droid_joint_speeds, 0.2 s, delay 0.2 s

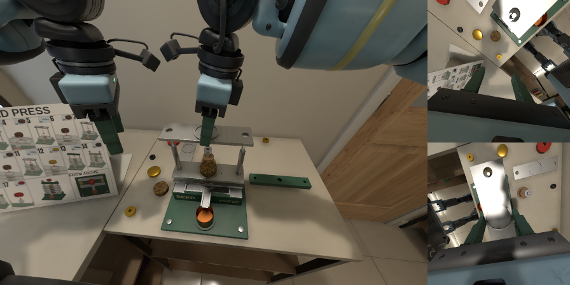R joints 142 11 -87 88 -64 88 -10, 447 43 261, 0 17 -99, 100 -1 0, 57. L joints 152 44 -94 112 121 -107 8, 398 217 271, -7 12 -99, -87 -49 0, 58. Torso joints 399. Base. Head 5 42. Camera 200 7 450, 74 7 -67, 9 -100 0

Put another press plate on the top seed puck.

[-0.11, 0.03, -0.07, 0.13, -0.11, -0.12, 0.05, 0.61, 0.00, 0.00, 0.00, 0.00, 0.00, 0.00, 0.00, 0.47, 0.000, 0.000, 0.000, 0.00, 0.00, 0.00]
